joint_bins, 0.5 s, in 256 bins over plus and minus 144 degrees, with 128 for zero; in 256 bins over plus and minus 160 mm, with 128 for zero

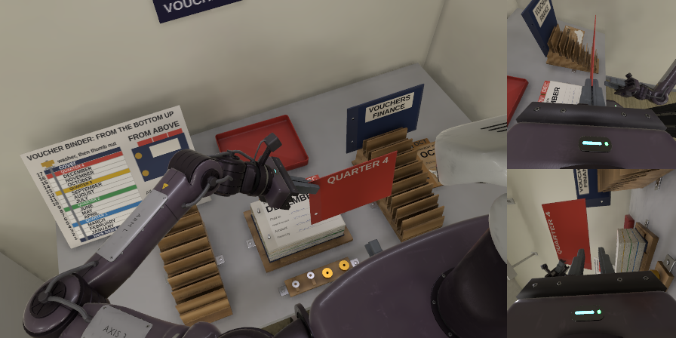R joints -25 19 -57 84 75 39 -60, 313 -119 133, 97 1 24, 24 -1 -97, 25. L joints 65 50 -75 109 -48 19 -115, 427 -10 291, -9 -82 -57, -98 -1 18, 1. Torso joints 830. Base. Camera 6 198 1034, 56 -12 -82, -33 -94 -9

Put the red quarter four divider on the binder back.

128 126 133 129 125 136 127 59 133 124 126 110 114 149 131 0 128 128 128 128
